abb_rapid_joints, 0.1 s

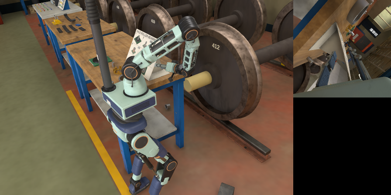R joints 43 52 34 130 60 55 -133, 356 208 975, -5 97 -23, -87 7 49, 48. Torso joints 375. Base. Camera -520 -1063 1730, 42 72 -55, 83 -55 -9
MoveAbsJ [42.7,51.9,34.3,129.8,59.5,54.9,-133.4], vmax, fine, tool0;
g_MoveTo 48.4;
Set_torso [374.6];
Set_base [0.0,0.0,0.0];

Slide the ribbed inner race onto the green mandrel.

MoveAbsJ [41.7,52.7,35.1,130.0,61.0,53.4,-134.0], vmax, fine, tool0;
Set_base [0.2,0.0,0.0];
